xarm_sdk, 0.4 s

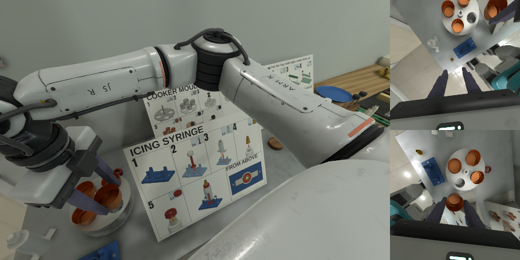R 384 27 998, -2 -12 -99, 77 -63 6, 54. L 324 235 1035, 0 0 -100, -55 -84 0, 45. Base. Camera 138 -47 1360, 59 -41 -69, -57 -82 0
right.set_servo_cartesian([383.6, 27.3, 998.5, 176.7, 6.0, 50.2])
right.set_gripper_position(358)
left.set_servo_cartesian([324.4, 234.7, 1034.6, -179.9, -0.1, -33.3])
left.set_gripper_position(299)
base.move(0.0, 0.0, 0.0)

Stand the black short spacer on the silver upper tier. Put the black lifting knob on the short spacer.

right.set_servo_cartesian([424.1, 40.2, 939.8, 175.9, 5.5, 44.1])
right.set_gripper_position(299)
left.set_servo_cartesian([324.8, 234.2, 1034.7, -179.9, -0.1, -28.1])
base.move(0.0, -0.1, 0.0)
